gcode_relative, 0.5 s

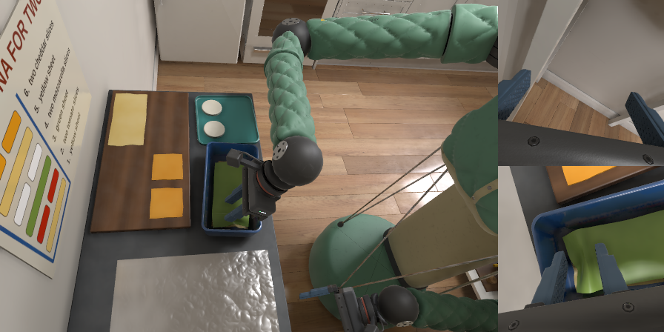R 756 19 942, 47 -1 -88, -12 -99 -6, 33. L 560 242 735, 90 0 -44, 17 -93 34, 110. Camera 847 303 1559, -19 -52 -83, -98 13 15

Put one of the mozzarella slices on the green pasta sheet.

T1 G91 G1 X0.9 Y-64.6 Z34.6 A-0.9 B0.6 C12.4 S69.1
